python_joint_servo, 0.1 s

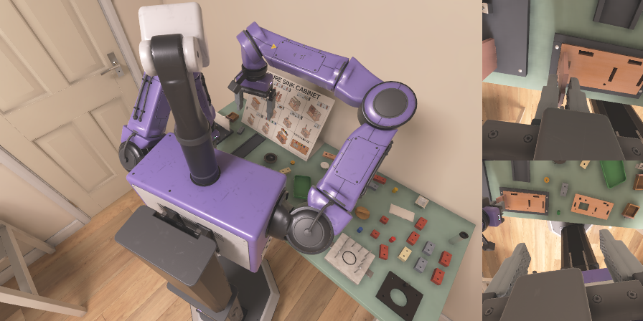R joints 129 17 90 98 89 117 -137, 357 24 380, 0 0 -100, 0 -100 0, 94. L joints 148 -10 -3 131 36 -23 -37, 373 250 72, 0 0 -100, -28 -96 0, 15. Torso joints 798. Base. Camera -178 -234 865, 54 32 -78, 46 -89 -5
right.servo_j([2.248, 0.294, 1.566, 1.706, 1.555, 2.049, -2.385])
right.gripper.move(0.094)
left.servo_j([2.587, -0.168, -0.059, 2.291, 0.622, -0.399, -0.646])
left.gripper.move(0.015)
torso.move(0.798)
base.move(0.000, 0.000, 0.000)

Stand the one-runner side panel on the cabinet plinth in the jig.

right.servo_j([2.249, 0.296, 1.567, 1.709, 1.555, 2.049, -2.384])
left.servo_j([2.589, -0.165, -0.060, 2.292, 0.621, -0.401, -0.646])
left.gripper.move(0.020)
